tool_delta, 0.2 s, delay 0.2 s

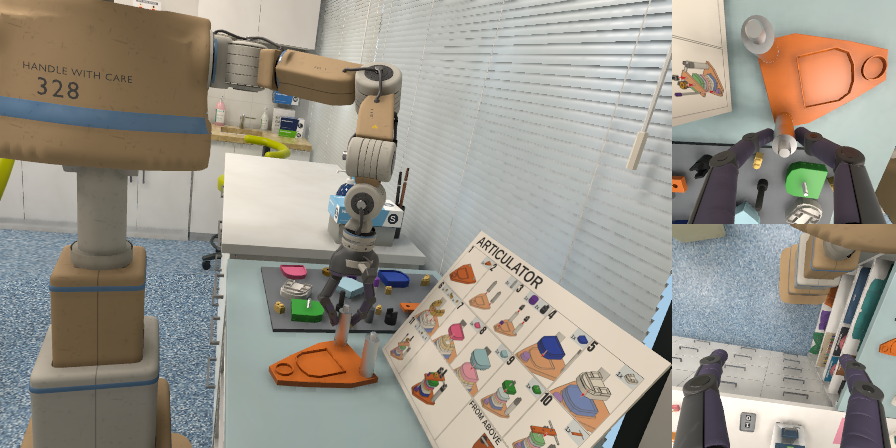R -553 85 677, 0 100 0, 94 0 33, 126, tips 0 -74 146, 0 74 147. L 84 441 814, 0 100 0, -95 0 -32, 21, tips 0 19 146, 0 -18 146. Base. Camera 509, 5 30 95, 99 -15 0

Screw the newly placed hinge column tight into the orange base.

R500500500500500500500 L500500501500500499508t500504500i500495500 B500500500
